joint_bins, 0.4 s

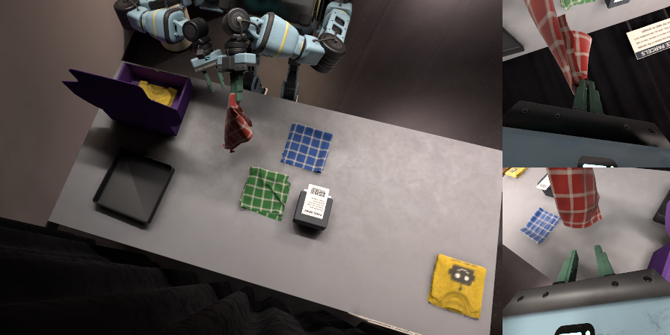R joints 128 52 -75 134 -111 67 50, 492 -104 997, 60 48 -64, 62 -79 0, 32. L joints 146 4 -69 79 44 -108 34, 623 27 1208, 84 22 -49, 8 84 53, 2. Torso joints 301. Base. Camera 1095 240 2142, -28 -12 -95, -27 96 -4

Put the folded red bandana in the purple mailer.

127 128 128 128 127 128 128 73 122 127 136 128 122 125 173 4 129 128 128 128
